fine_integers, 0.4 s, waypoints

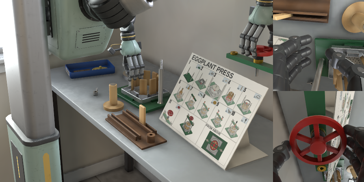R 582 -323 363, 0 0 -100, -100 0 0, 93, tips 0 -57 145, 23 48 146, 0 54 146, -23 50 147. L 361 125 170, 0 -19 -98, 6 98 -19, 23, tips 0 21 145, 23 -20 147, 0 -20 147, -23 -20 146. Base. Camera -488 -1219 780, 50 77 -39, 84 -54 0
58235,-32252,36324,-22177,22227,74,9324,0,-5653,14503,2303,4848,14565,0,5441,14637,-2303,4985,14676,36096,12540,17008,888,31214,-2959,2305,0,2114,14494,2303,-1977,14671,0,-1962,14669,-2303,-1982,14639,0,0,0

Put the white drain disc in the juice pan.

58150,-32150,36748,-22096,22309,90,7843,0,-1758,14101,2303,2946,14445,0,3236,14634,-2303,3012,14589,34039,8010,16952,9405,30366,-2719,2368,0,2153,14445,2303,-1989,14666,0,-2041,14665,-2303,-1993,14634,-5,0,4
